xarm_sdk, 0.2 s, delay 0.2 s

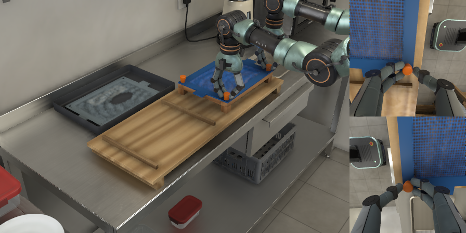R 623 -132 1013, -1 0 -100, 100 -1 -1, 16, tips 0 -18 146, 12 14 146, -12 16 147. L 626 133 1013, 0 0 -100, -100 0 0, 16, tips 0 18 145, 12 -15 146, -12 -14 146. Base. Camera -15 1151 1715, 54 -64 -55, -77 -64 -1
right.set_servo_cartesian([622.8, -132.1, 1013.1, -179.7, -0.1, 89.6])
right.set_gripper_position(108)
right.move_thumb(0.0, -18.2, 145.7)
right.move_index(11.5, 14.0, 146.2)
right.move_middle(-11.5, 15.8, 146.5)
left.set_servo_cartesian([626.2, 132.6, 1013.5, -179.9, 0.0, -90.2])
left.set_gripper_position(106)
left.move_thumb(0.0, 18.5, 144.5)
left.move_index(11.5, -14.9, 146.1)
left.move_middle(-11.5, -13.7, 145.9)
base.move(0.0, 0.0, 0.0)

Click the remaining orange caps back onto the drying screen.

right.set_servo_cartesian([622.4, -143.5, 1027.6, -180.0, 0.0, 89.6])
right.set_gripper_position(406)
right.move_thumb(0.0, -38.9, 145.7)
right.move_index(11.5, 38.6, 146.2)
right.move_middle(-11.5, 37.3, 146.6)
left.set_servo_cartesian([626.1, 143.5, 1028.3, -180.0, 0.0, -90.3])
left.set_gripper_position(409)
left.move_thumb(0.0, 39.3, 145.6)
left.move_index(11.5, -39.1, 146.3)
left.move_middle(-11.5, -38.3, 146.9)
